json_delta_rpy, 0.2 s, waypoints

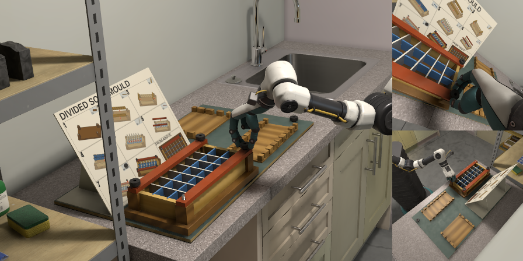R 571 -323 114, 1 1 -100, 51 -86 0, 20, tips 16 28 125, 24 64 126, 7 62 126, -10 41 61, -21 40 55. Base. Camera 1198 1099 815, -30 -87 -39, -94 35 -6

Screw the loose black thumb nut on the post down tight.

{"arm": {"position": {"x": 0.5, "y": -0.6, "z": 0.1}, "rotation": {"roll": -0.4, "pitch": 0.4, "yaw": -29.6}, "grip": 0.05, "thumb": {"thumb_x": 0.6, "thumb_y": 6.0, "thumb_z": -1.3}, "index": {"index_x": -0.3, "index_y": -2.2, "index_z": -1.0}, "middle": {"middle_x": -0.3, "middle_y": -2.8, "middle_z": -1.3}, "ring": {"ring_x": -0.1, "ring_y": 0.2, "ring_z": -0.2}, "little": {"little_x": 0.3, "little_y": 0.0, "little_z": -0.1}}, "base": {"forward": 0.1, "left": 0.0, "turn_left": 0.0}}
